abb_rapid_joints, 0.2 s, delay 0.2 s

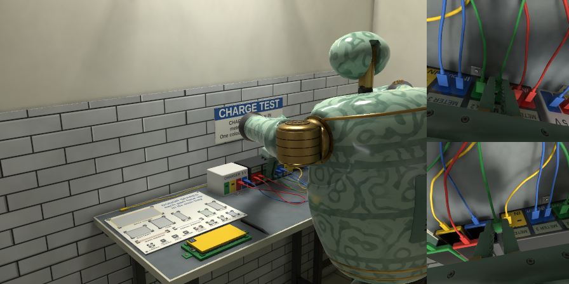R joints 112 47 -115 103 -125 66 -144, 591 -240 94, 40 5 -91, -14 99 0, 15. L joints 98 -10 -104 54 -124 87 -131, 597 -67 51, 25 4 -97, -13 99 1, 11. Torso joints 260. Base. Camera -650 896 604, 84 -48 -26, -50 -87 -3
T_ROB_R: MoveAbsJ [112.1,47.2,-114.7,102.5,-124.5,66.4,-144.4], vmax, fine, tool0;
T_ROB_R: g_MoveTo 14.8;
T_ROB_L: MoveAbsJ [97.9,-9.5,-104.3,53.8,-124.4,86.8,-130.7], vmax, fine, tool0;
T_ROB_L: g_MoveTo 10.8;
Set_torso [259.7];
Set_base [0.0,0.0,0.0];

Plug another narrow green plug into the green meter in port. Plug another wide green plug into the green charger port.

T_ROB_R: MoveAbsJ [111.9,46.9,-114.7,102.1,-124.3,66.3,-144.6], vmax, fine, tool0;
T_ROB_R: g_MoveTo 0.0;
T_ROB_L: MoveAbsJ [97.1,-11.1,-104.2,48.5,-123.3,86.0,-134.2], vmax, fine, tool0;
T_ROB_L: g_MoveTo 0.0;
